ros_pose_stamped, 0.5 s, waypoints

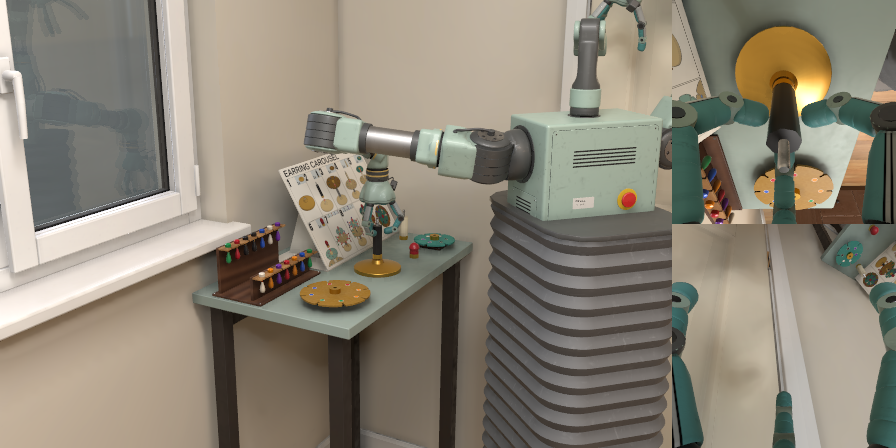R 206 -160 616, 42 0 -91, 65 70 30, 142, tips 0 -82 147, 71 41 147, -71 41 147. L 425 348 100, 0 0 -100, -28 -96 0, 30, tips 0 24 131, 21 -10 131, -20 -11 131. Base. Camera -1546 959 729, 93 -24 -28, -25 -97 -2
right_pose: {position: {x: 0.2059, y: -0.1598, z: 0.6155}, orientation: {x: 0.380, y: 0.900, z: 0.082, w: 0.198}}
right_gripper: {position: 0.1421}
right_thumb: {thumb_x: 0.0000, thumb_y: -0.0818, thumb_z: 0.1467}
right_index: {index_x: 0.0707, index_y: 0.0408, index_z: 0.1467}
right_middle: {middle_x: -0.0707, middle_y: 0.0408, middle_z: 0.1467}
left_pose: {position: {x: 0.4249, y: 0.3476, z: 0.1000}, orientation: {x: 0.990, y: -0.142, z: -0.002, w: 0.001}}
left_gripper: {position: 0.0303}
left_thumb: {thumb_x: 0.0000, thumb_y: 0.0240, thumb_z: 0.1312}
left_index: {index_x: 0.0208, index_y: -0.0101, index_z: 0.1311}
left_middle: {middle_x: -0.0196, middle_y: -0.0108, middle_z: 0.1310}
base: {forward: 0.0000, left: 0.0000, turn_left: 0.000}

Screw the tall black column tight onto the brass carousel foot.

right_pose: {position: {x: 0.2066, y: -0.1595, z: 0.6154}, orientation: {x: 0.380, y: 0.900, z: 0.083, w: 0.197}}
left_pose: {position: {x: 0.4249, y: 0.3476, z: 0.1000}, orientation: {x: 0.875, y: 0.483, z: -0.002, w: 0.003}}
left_gripper: {position: 0.0316}
left_index: {index_x: 0.0208, index_y: -0.0121, index_z: 0.1321}
left_middle: {middle_x: -0.0204, middle_y: -0.0117, middle_z: 0.1319}
